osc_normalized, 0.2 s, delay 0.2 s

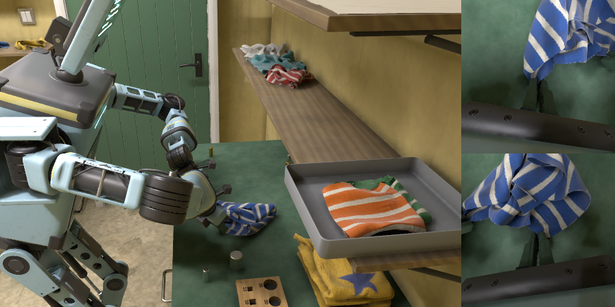R 491 -77 815, 39 27 -88, 59 -80 2, 6. L 458 62 816, 46 -11 -88, -31 -95 -4, 7. Base. Camera 414 -1032 1600, 10 88 -47, 99 -11 0

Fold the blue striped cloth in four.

[0.002, -0.004, -0.001, 0.000, 0.000, 0.000, 0.99, 0.003, -0.002, 0.006, 0.000, 0.000, 0.000, 0.97, 0.000, 0.000, 0.000]
